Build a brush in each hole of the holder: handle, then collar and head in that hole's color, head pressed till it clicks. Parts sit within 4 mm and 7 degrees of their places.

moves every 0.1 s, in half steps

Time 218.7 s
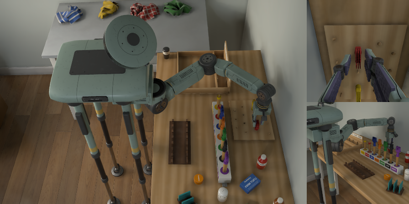C550 R616901543500600500400500503031e552849606

R500530500498498499500
R500522500500498500477
R500512500500500500500
R500506500
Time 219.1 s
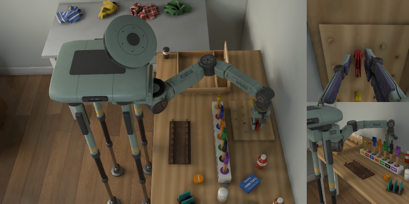C550 R615906543500600500400500502027e552852607

R500502500
hold
hold
hold
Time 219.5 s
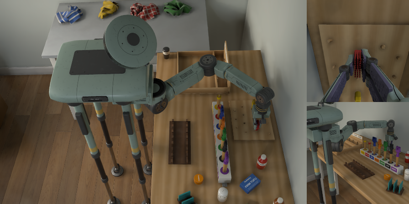C550 R615906543500600500400500502013e552852607

hold
R500490500
R500476500
R500458500
